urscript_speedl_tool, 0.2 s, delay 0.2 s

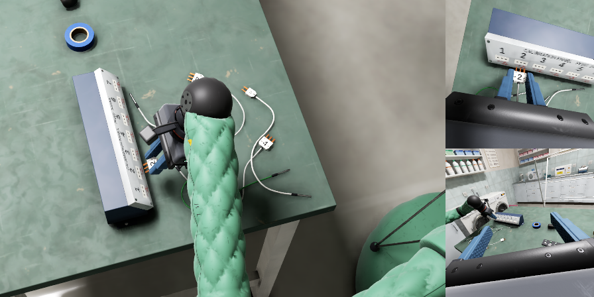R 78 1066 1158, -66 7 -75, -75 -3 66, 110. L -71 1288 582, -45 88 -13, -28 0 96, 23. Camera 2218, 4 90 43, 100 -5 0

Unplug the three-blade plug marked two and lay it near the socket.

speedl(in_tool([0.001, -0.001, -0.002, 0.00, 0.00, 0.00]), a=5) # right
rq_move(0) # right
speedl(in_tool([-0.049, -0.005, 0.022, 0.00, 0.40, 0.00]), a=5) # left
rq_move(255) # left
